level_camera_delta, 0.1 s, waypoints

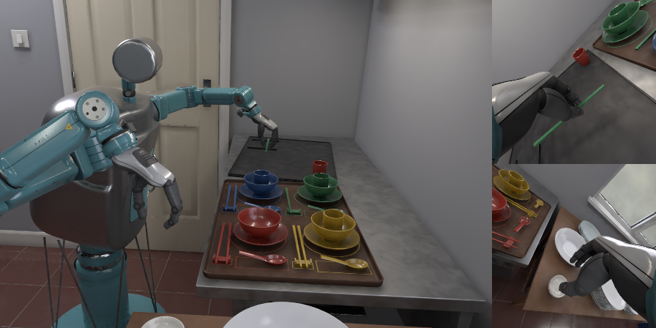R -161 351 666, 0 100 0, 93 0 -37, 48, tips 15 15 124, 21 78 126, 4 78 125. L 100 458 1499, 0 100 -1, -99 0 11, 1, tips 15 -40 125, 21 -55 126, 4 -55 126. Base. Camera 553, 1 34 94, 100 -3 0

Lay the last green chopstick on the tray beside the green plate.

R501500500500500500501t500500500m500500500 L510500450502506500499t501488496i500508497m500505498 B500500500
